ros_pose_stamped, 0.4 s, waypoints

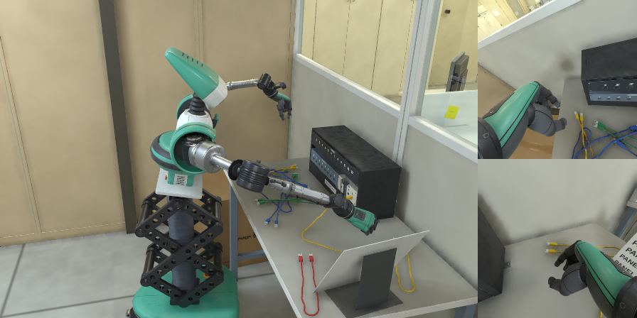R 703 -331 840, 32 49 -81, 86 -51 3, 14, tips 15 26 124, 15 67 126, 6 43 74, -10 40 66, -21 39 60. L 491 346 1056, 14 -17 -98, -76 -65 0, 14, tips 15 -26 125, 15 -67 126, 7 -43 74, -10 -40 66, -21 -39 60. Base. Camera 117 -1755 1776, 6 91 -41, 100 -7 0
right_pose: {position: {x: 0.7033, y: -0.3306, z: 0.8405}, orientation: {x: -0.824, y: -0.473, z: -0.278, w: 0.141}}
right_gripper: {position: 0.0135}
right_thumb: {thumb_x: 0.0149, thumb_y: 0.0265, thumb_z: 0.1243}
right_index: {index_x: 0.0151, index_y: 0.0669, index_z: 0.1257}
right_middle: {middle_x: 0.0065, middle_y: 0.0431, middle_z: 0.0738}
right_ring: {ring_x: -0.0099, ring_y: 0.0403, ring_z: 0.0660}
right_little: {little_x: -0.0210, little_y: 0.0394, little_z: 0.0595}
left_pose: {position: {x: 0.4906, y: 0.3462, z: 1.0564}, orientation: {x: 0.902, y: -0.417, z: 0.099, w: 0.046}}
left_gripper: {position: 0.0142}
left_thumb: {thumb_x: 0.0150, thumb_y: -0.0261, thumb_z: 0.1246}
left_index: {index_x: 0.0153, index_y: -0.0672, index_z: 0.1257}
left_middle: {middle_x: 0.0066, middle_y: -0.0434, middle_z: 0.0741}
left_ring: {ring_x: -0.0097, ring_y: -0.0399, ring_z: 0.0659}
left_little: {little_x: -0.0214, little_y: -0.0388, little_z: 0.0596}
base: {forward: 0.0000, left: 0.0000, turn_left: 0.000}

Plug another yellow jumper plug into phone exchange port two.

right_pose: {position: {x: 0.7035, y: -0.3302, z: 0.8404}, orientation: {x: -0.824, y: -0.473, z: -0.278, w: 0.140}}
right_gripper: {position: 0.0134}
right_thumb: {thumb_x: 0.0146, thumb_y: 0.0265, thumb_z: 0.1243}
right_index: {index_x: 0.0149, index_y: 0.0668, index_z: 0.1257}
right_middle: {middle_x: 0.0064, middle_y: 0.0431, middle_z: 0.0738}
right_ring: {ring_x: -0.0099, ring_y: 0.0404, ring_z: 0.0653}
right_little: {little_x: -0.0208, little_y: 0.0394, little_z: 0.0595}
left_pose: {position: {x: 0.4906, y: 0.3465, z: 1.0562}, orientation: {x: 0.902, y: -0.417, z: 0.099, w: 0.046}}
left_gripper: {position: 0.0143}
left_thumb: {thumb_x: 0.0157, thumb_y: -0.0258, thumb_z: 0.1246}
left_index: {index_x: 0.0152, index_y: -0.0670, index_z: 0.1257}
left_middle: {middle_x: 0.0065, middle_y: -0.0436, middle_z: 0.0736}
left_ring: {ring_x: -0.0098, ring_y: -0.0399, ring_z: 0.0655}
left_little: {little_x: -0.0212, little_y: -0.0389, little_z: 0.0591}
base: {forward: 0.0047, left: -0.0306, turn_left: 0.030}
